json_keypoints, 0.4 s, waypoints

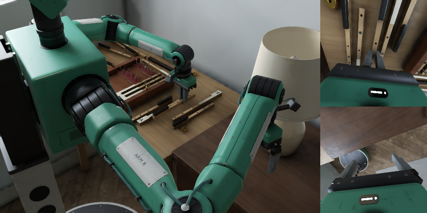R 417 -480 1058, 0 0 -100, 0 -100 0, 110. L 553 113 824, 1 0 -100, -17 98 0, 11. Base. Camera -146 -1037 1824, 36 71 -61, 87 -49 -5
{"right": {"points": [417.1, -479.8, 1177.5, 416.6, -414.7, 1057.6, 416.7, -544.7, 1057.4]}, "left": {"points": [552.0, 113.2, 944.4, 549.9, 128.7, 824.4, 555.4, 97.9, 824.4]}, "base": [0.0, 0.0, 0.000]}

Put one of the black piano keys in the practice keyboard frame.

{"right": {"points": [416.7, -479.6, 1177.9, 416.2, -414.4, 1058.0, 416.2, -544.4, 1057.9]}, "left": {"points": [535.2, 197.1, 1003.4, 532.9, 207.2, 883.4, 536.4, 187.2, 883.4]}}
